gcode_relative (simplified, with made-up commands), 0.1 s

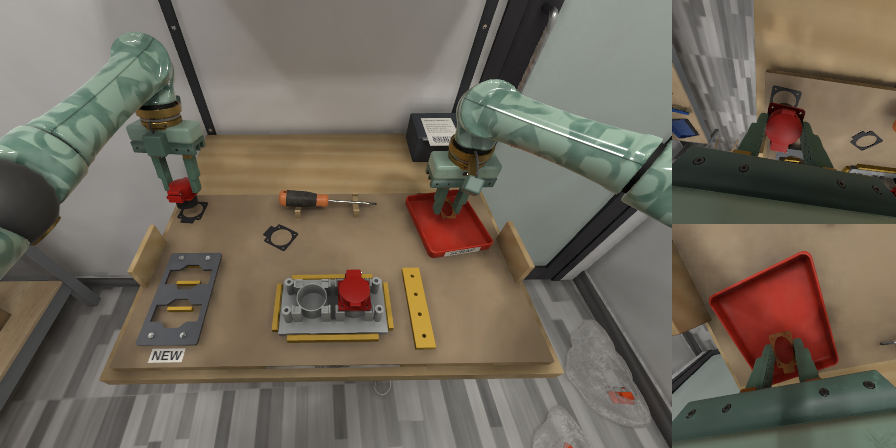R 571 -222 52, 0 0 -100, -2 100 0, 27. L 597 300 89, -24 2 -97, -8 -100 0, 44. Base. Head 0 50. Camera 151 0 500, 64 0 -77, 0 -100 0

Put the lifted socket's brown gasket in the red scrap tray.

T1 G91 G1 X0.0 Y-0.1 Z-4.1 A0.0 B0.0 C0.0 S25.8
T2 G91 G1 X0.0 Y0.2 Z-6.7 A0.0 B0.0 C0.0 S34.2
